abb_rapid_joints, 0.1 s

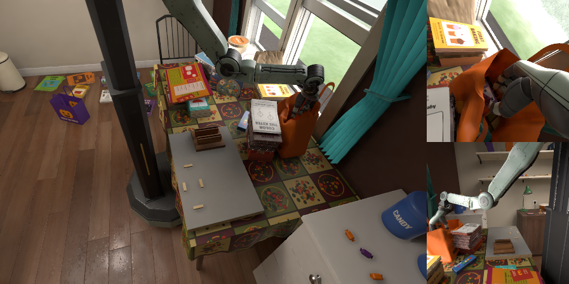R joints 38 35 64 21 -85 -56, 625 -330 959, -19 -7 -98, 93 32 -21, 37, tips 19 27 149, 31 83 150, 8 84 150, -13 48 79. Torso joints 789. Base. Camera -168 -863 1655, 34 56 -75, 89 -44 8
MoveAbsJ [37.7,35.3,63.6,20.8,-84.6,-55.9], vmax, fine, tool0;
g_MoveTo 37.4;
Set_thumb [19.4,26.9,148.6];
Set_index [30.7,82.9,150.0];
Set_middle [7.9,83.7,149.6];
Set_ring [-13.4,48.2,79.3];
Set_torso [789.0];
Set_base [0.0,0.0,0.0];

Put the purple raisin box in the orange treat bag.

MoveAbsJ [38.1,35.4,70.5,21.5,-90.6,-53.2], vmax, fine, tool0;
g_MoveTo 33.1;
Set_thumb [19.4,29.9,148.6];
Set_index [30.7,80.9,150.0];
Set_middle [7.9,83.0,149.6];
Set_ring [-13.4,47.7,78.8];
Set_base [0.1,0.0,0.0];
